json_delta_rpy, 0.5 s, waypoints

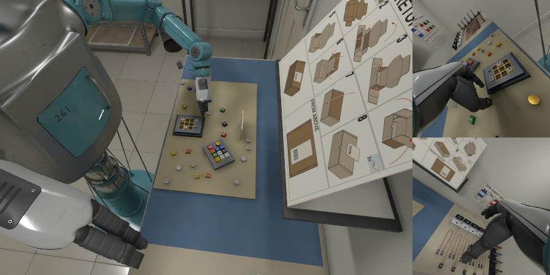R 472 -287 529, 0 0 -100, 100 0 0, 96, tips 15 -12 123, 21 106 124, 4 106 125. L 380 304 57, 0 -1 -100, -44 90 -1, 20, tips 15 -22 124, 15 -72 126, 6 -43 74. Base. Camera 628 -307 818, -20 52 -83, 95 32 -3

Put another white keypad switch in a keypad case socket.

{"right": {"position": {"x": 0.0, "y": -0.2, "z": -0.2}}, "left": {"position": {"x": 18.5, "y": 16.0, "z": -10.4}, "rotation": {"roll": 0.2, "pitch": -0.4, "yaw": 3.2}, "grip": 0.22, "thumb": {"thumb_x": -0.3, "thumb_y": 0.9, "thumb_z": 0.0}, "index": {"index_x": 0.2, "index_y": 0.1, "index_z": -0.4}}}
